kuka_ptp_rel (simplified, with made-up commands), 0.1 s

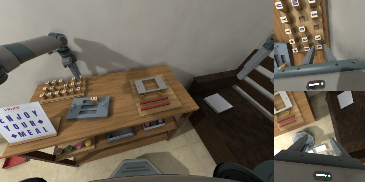R joints 122 82 -88 121 -68 116 -118, 388 -473 325, 0 0 -100, -30 -96 0, 102. L joints 91 39 -99 61 95 -82 -58, 750 396 73, 1 0 -100, 98 19 1, 40. Torso joints 662. Base. Camera 132 -6 583, 65 -4 -76, -6 -100 0

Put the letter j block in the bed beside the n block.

R: PTP_REL {A1 -0.07, A2 0.07, A3 -0.04, A4 0.09, A5 -0.07, A6 -0.09, A7 -0.02}
L: PTP_REL {A1 -0.64, A2 -0.11, A3 -0.09, A4 -0.24, A5 -0.15, A6 0.66, A7 -0.11}
L: GRIP(37.1)
SET_torso({t1 0.9})
